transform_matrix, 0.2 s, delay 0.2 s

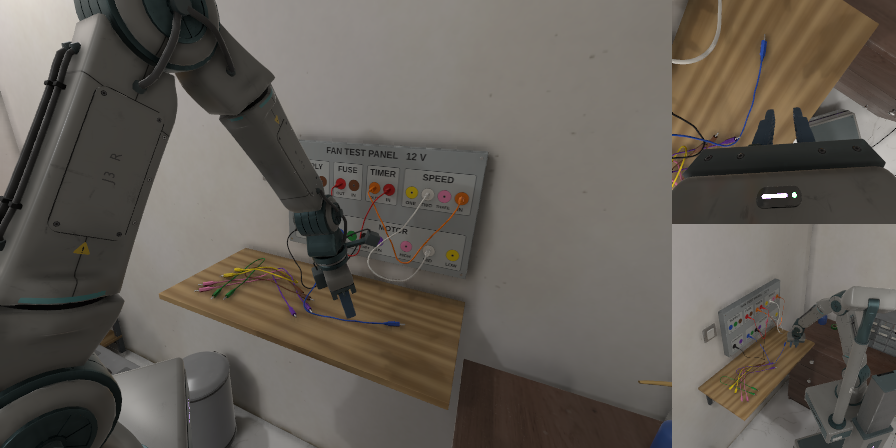R 492 178 101, 32 0 -95, -24 -97 -8, 26. Base. Camera 212 -313 487, 42 84 -34, 90 -44 2
matrix: 0.916 -0.244 0.318 0.492 -0.258 -0.966 0.002 0.178 0.307 -0.084 -0.948 0.101; gripper: 0.026
base: 0.000 0.000 0.000

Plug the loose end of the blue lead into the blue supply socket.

matrix: 0.840 -0.388 0.379 0.512 -0.362 -0.921 -0.142 0.142 0.405 -0.018 -0.914 0.103
